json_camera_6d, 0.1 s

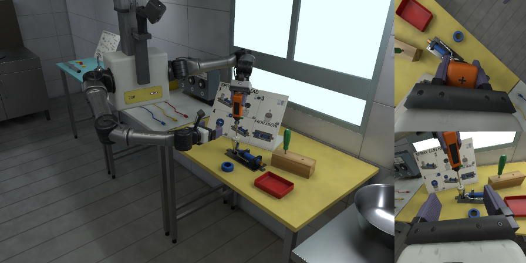R 60 -13 1422, 67 -27 69, 74 30 -60, 88. L 192 -138 1552, -21 97 -10, -93 -16 34, 42. Base. Camera 884, -1 -89 -46
{"right": {"position": [0.060, -0.013, 1.422], "rotation": [0.048, -0.915, -0.400, 0.741, 0.301, -0.600], "gripper": 0.088}, "left": {"position": [0.192, -0.138, 1.552], "rotation": [-0.314, -0.161, -0.936, -0.926, -0.163, 0.339], "gripper": 0.042}, "base": [0.000, 0.000, 0.000]}

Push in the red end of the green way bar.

{"right": {"position": [0.060, -0.013, 1.422], "rotation": [0.047, -0.915, -0.400, 0.741, 0.301, -0.600], "gripper": 0.088}, "left": {"position": [0.192, -0.138, 1.553], "rotation": [-0.315, -0.161, -0.936, -0.926, -0.163, 0.340], "gripper": 0.026}, "base": [0.000, 0.000, 0.000]}
